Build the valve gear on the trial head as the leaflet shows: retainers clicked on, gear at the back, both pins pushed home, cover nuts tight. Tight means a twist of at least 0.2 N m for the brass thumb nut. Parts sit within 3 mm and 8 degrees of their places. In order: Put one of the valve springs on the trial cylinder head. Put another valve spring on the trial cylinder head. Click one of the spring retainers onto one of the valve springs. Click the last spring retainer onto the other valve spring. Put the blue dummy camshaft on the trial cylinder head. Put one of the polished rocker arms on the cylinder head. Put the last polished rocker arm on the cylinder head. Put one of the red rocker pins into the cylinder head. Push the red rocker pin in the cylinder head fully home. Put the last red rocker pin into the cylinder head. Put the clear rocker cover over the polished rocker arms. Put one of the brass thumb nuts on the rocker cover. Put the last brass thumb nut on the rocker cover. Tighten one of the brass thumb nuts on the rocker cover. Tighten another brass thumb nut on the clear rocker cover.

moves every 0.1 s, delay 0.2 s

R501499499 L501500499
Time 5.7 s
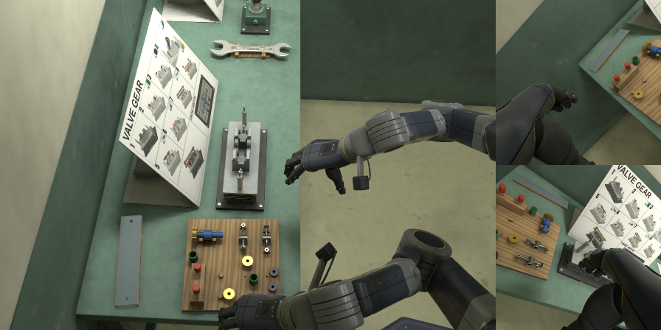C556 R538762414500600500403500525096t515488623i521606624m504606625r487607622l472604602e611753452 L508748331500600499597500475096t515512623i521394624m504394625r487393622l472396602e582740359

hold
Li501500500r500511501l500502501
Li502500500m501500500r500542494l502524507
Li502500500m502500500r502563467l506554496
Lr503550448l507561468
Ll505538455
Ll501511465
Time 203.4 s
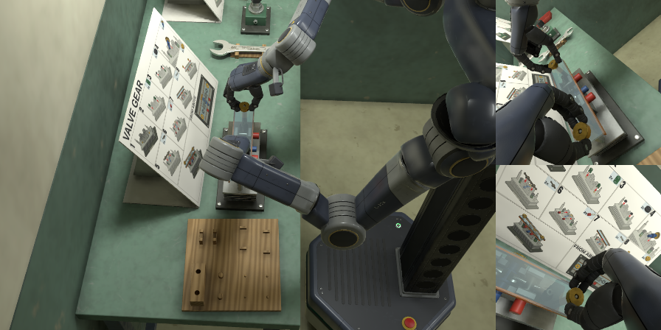C556 R497769476499600499406500535020t515529624i523563625m506564625r490543556l478542551e541728540 L496770427500600499468499405019t514471624i523437625m506437624r490457556l478458551e545753384

R502500503500531499500t500503499i500499500m500498499e481484478 L501499501501530500500t500496499i500501500m500501500e475464485
R502500503501513500500t500499500i500500499m500501500e490488491 L501499501501513500500t500501500i500499500m500500499
R503500503501504500500t500498500i500502500m500502500 Lt500503500i500499500m500499500
Rt500498500i500503500m500504500 Lt499503500i500497500m500497500
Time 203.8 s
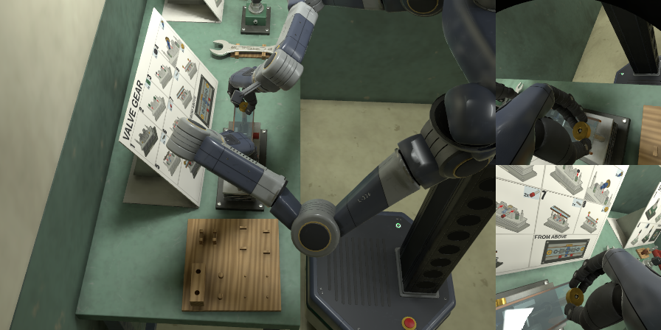C556 R497769476500600500440500580021t515527625i524563625m506564625r490543556l478542551e533725529 L496770427500600500422500437020t515471624i524436625m506436624r490457556l478458551e535740377

Ri500503500 Li500498500
Ri500501500 Li500499500m500499500
R500500500499497500500e499495503 L501499500500498500500t500501500r500501501l500500501e499496497
R500499499499480500500t499500499e501479518 L501499500500481500500i500499500m500499500r500502503l501502503e506498480
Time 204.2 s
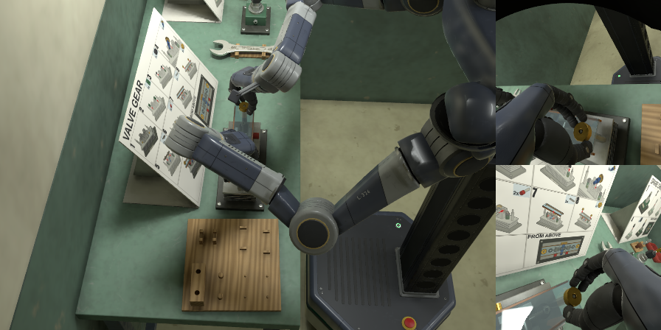C556 R498769477500600501441499581028t516525625i524566625m506568625r490543556l478542551e533725529 L496770427500600500421500438026t514475624i524434625m506433624r490457556l478458551e535740377

R501499499500461500500e509473534 L501499500500461500500i500498500m500498501r500501503l501503504e519508469
R502499500500451500500 L502499500500451500500t501500500r500501506l501502505
R502499500500449500500 L502499501500449500500r500501505
R502499500500449500500i500501500r500500503l500499504 L501499501500449500500r500500504l500500503e535527489
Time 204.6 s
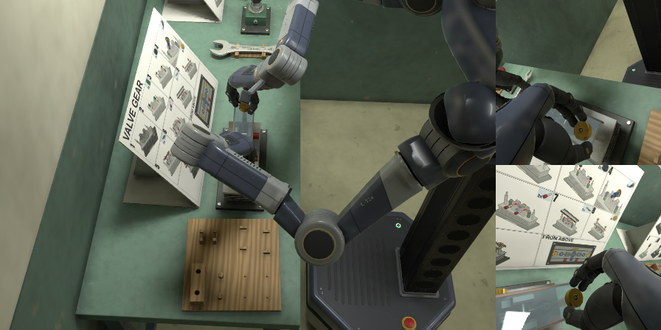C556 R497769476500600500420500560028t515524624i524566625m506568625r490543556l478542551e535718537 L496770427500600500443500418028t514475624i524433625m506433624r490459559l479460554e539741369

R501499499499449500500i500502500r500499504l500499503 L500499501501450500500r500500502
R501499499499452500500r500497505l501497504 L500500500501454500500r500500502l500500502e531527507
R501499499499456501500r500498505l501498503 L500500499500458499500
R501499500499460501500r500500504l501499503e513476513 L500499499500461499500i500499501
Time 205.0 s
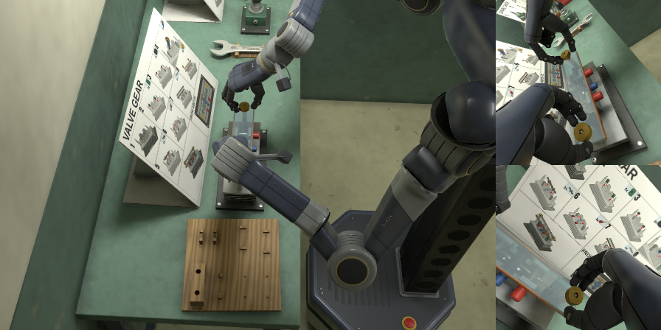C556 R498770476501600501403501477028t515525624i524567625m506568625r490542559l478541554e550709558 L496770428500600500526500404029t515475624i524432625m506432625r490459564l478461558e558756366

R500498500499465501500i500501500r500501503 L501500500500465500500
R500498500499468500500r500500502l500500502 L501500500499467500500
R500499499499468500500t500504500i500497500m500496500r500499502l500500503 L501500500499468500500t500495500i500505500m500504500
R500499499499467501500e499523497 L501500500500467500500t501492499i499505499m500503499
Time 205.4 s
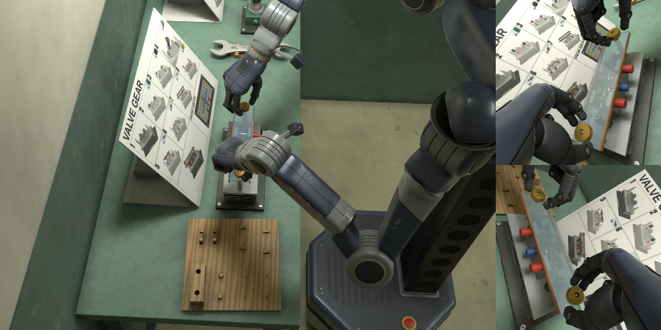C556 R498770476500600501431501427029t515525624i524568625m506568625r490541564l479539557e553701562 L495770427500600501575500434029t515476624i524431626m506432625r490459565l478461559e565762371

R500499499499465501500r500500501e498542492 L501500500500466500500t502478494i499511497m500509497r500500498l501499498
R501499499499471500500i500501500e496540489 L501500500499472500500t505465485i498515494m500514493r500500497
Rt501519494i499493498m499491496r500501498l501501498 L500500501499488500500i498514495l501499497
R500500500501505500500t503534486i498485495m499485493r500500497 L499499501500506500500t505474491i498512497m500510497r500500497
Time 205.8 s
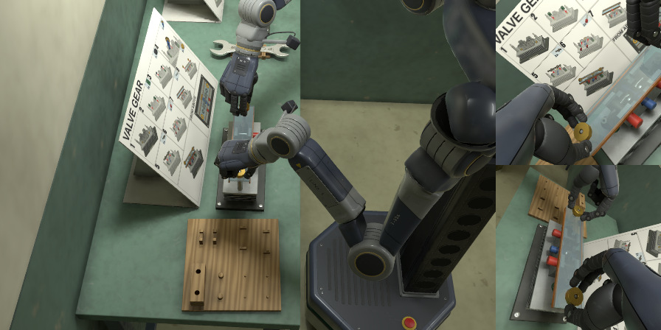C556 R498769476499600500470500405024t515527624i524565625m506565625r490540566l478539560e553710560 L496770427500600501596500473021t513472624i523436625m506436624r490459565l478461559e566764376

R500499500501523500500t504538483i498483494m499483492r500500497l501500497 L499499501500524500500t506475491i498511497m499509497r500500497l500500498
R500499499500535500500t503535484i498486495m499482492r500500497l500500497e510493509 L500499501500535500500t505478493i499509497m500507498l500500498
R500500500500538501500t503532486m500483492r500500497e510509504 L500500501500538500500t504482495i499506498m500504499r500500497l500500498
R500500500500538501500t502528489i498490497m500486495r500500497l500500498e510532496 L500500501500539500500t503487497i499504499m500502500l500499498
